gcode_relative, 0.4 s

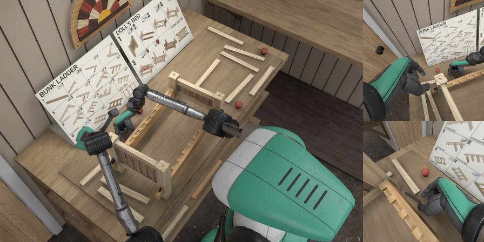R 619 -240 50, -36 47 -81, 93 28 -25, 9, tips 15 29 124, 16 64 125, 6 44 75, -10 40 66, -22 39 59. L 607 -78 289, -8 -35 -93, -99 15 2, 13, tips 15 -27 124, 15 -67 125, 7 -44 74, -10 -40 66, -21 -39 60. Base. Camera 111 422 1320, 21 -54 -82, -93 -36 0

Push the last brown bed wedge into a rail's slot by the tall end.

T1 G91 G1 X-1.4 Y6.0 Z-7.9 A0.0 B0.0 C0.0 S9.3
T2 G91 G1 X0.0 Y0.0 Z0.0 A0.0 B0.0 C0.0 S12.9
